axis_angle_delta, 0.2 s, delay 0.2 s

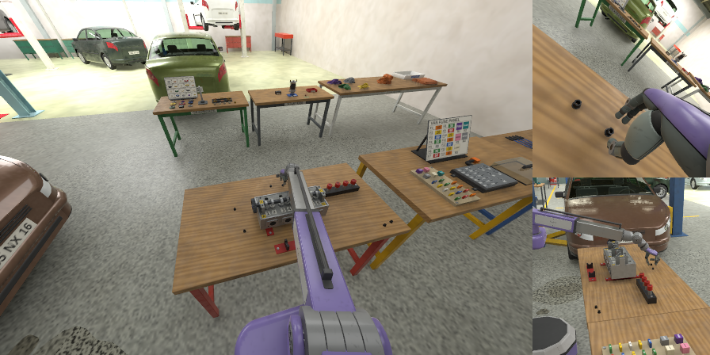R 900 -192 47, 1 0 -100, 100 -6 1, 36, tips 15 22 122, 24 73 123, 6 73 123, -9 31 79, -18 32 71. Base. Camera 38 150 905, 72 -18 -67, -25 -97 0

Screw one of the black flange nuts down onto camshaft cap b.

position: 0.3 0.0 -2.9; gripper: 2.4; thumb: 0.0 0.7 0.0; index: 0.0 -0.6 0.0; middle: 0.0 -0.8 0.0; ring: 0.1 0.0 0.0; little: 0.0 0.0 0.0
base: 0.0 0.0 0.0
